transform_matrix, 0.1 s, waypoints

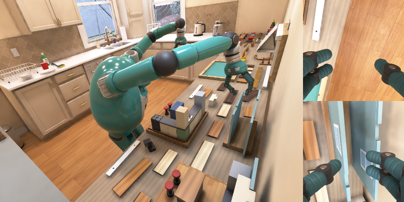R 637 -232 257, 27 -15 -95, 83 -47 31, 33, tips 0 -26 145, 12 25 146, -12 25 147. L 404 363 279, -1 -1 -100, -96 27 0, 58, tips 0 38 145, 12 -37 146, -12 -37 146. Base. Camera 344 -905 639, -16 85 -51, 99 10 -13
right matrix: 0.491 0.828 0.272 0.637 0.871 -0.468 -0.148 -0.232 0.004 0.310 -0.951 0.257; gripper: 0.033; thumb: 0.000 -0.026 0.145; index: 0.012 0.025 0.146; middle: -0.012 0.025 0.147
left matrix: -0.272 -0.962 -0.006 0.404 -0.962 0.272 -0.005 0.363 0.007 0.005 -1.000 0.279; gripper: 0.058; thumb: 0.000 0.038 0.145; index: 0.012 -0.037 0.146; middle: -0.012 -0.037 0.146
base: 0.000 0.000 0.000

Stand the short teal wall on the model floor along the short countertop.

right matrix: 0.491 0.831 0.263 0.637 0.871 -0.470 -0.141 -0.231 0.007 0.298 -0.955 0.214; gripper: 0.034; thumb: 0.000 -0.026 0.146; middle: -0.012 0.025 0.146
left matrix: -0.278 -0.960 -0.003 0.404 -0.960 0.278 -0.004 0.363 0.005 0.002 -1.000 0.279; middle: -0.012 -0.037 0.147
